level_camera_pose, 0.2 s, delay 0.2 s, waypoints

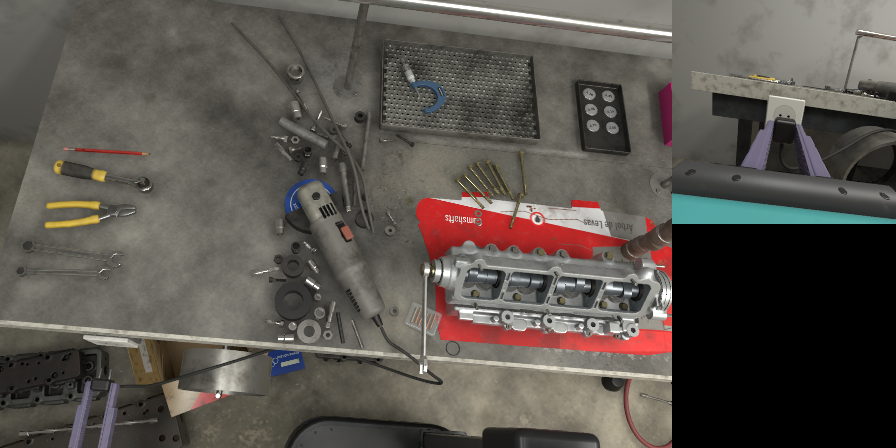R -341 1112 59, 7 0 100, 100 0 -7, 35. Camera 1941, 9 93 35, 100 -10 0
R415778265507500600600500493035

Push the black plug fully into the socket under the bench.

R415778269507502600600500493025
